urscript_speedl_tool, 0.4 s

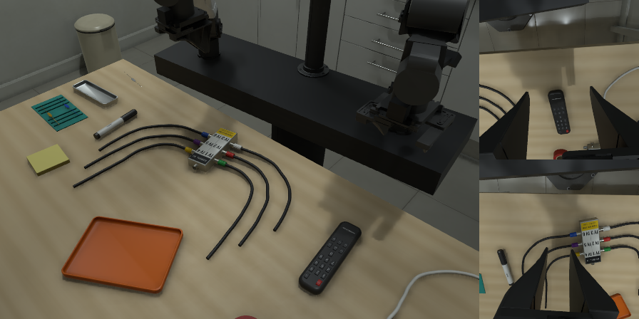R -94 439 907, 4 100 1, 67 -1 -74, 27. L 290 476 602, -2 100 -3, 75 0 -67, 75. Camera 656, -1 66 76, 100 2 0

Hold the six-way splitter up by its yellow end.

speedl(in_tool([-0.050, -0.021, -0.003, -0.10, 0.13, 0.76]), a=5) # right
rq_move(162) # right
speedl(in_tool([0.006, -0.273, 0.059, 0.00, -0.19, 0.02]), a=5) # left
rq_move(0) # left
